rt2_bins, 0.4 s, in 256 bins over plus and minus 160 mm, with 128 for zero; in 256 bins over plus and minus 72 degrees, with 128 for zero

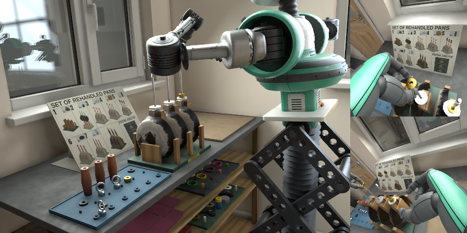R 389 -183 383, 1 88 -47, 100 -2 0, 21, tips 14 22 125, 15 72 126, 6 43 74, -10 40 66, -22 39 59. L 469 112 362, 21 -27 -94, -77 -64 1, 10, tips 16 -29 124, 15 -62 126, 6 -45 64, -10 -43 56, -22 -41 51. Base. Camera -275 1145 490, 55 -80 -25, -83 -56 -6

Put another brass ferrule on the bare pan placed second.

0 128 128 128 128 128 128 199 128 128 128 128 128 128 128 128 128 128 128 128 128 128 128 127 127 86 128 128 128 255 128 128 128 128 128 128 128 128 128 128 128 128 128 128 128 128 128 128
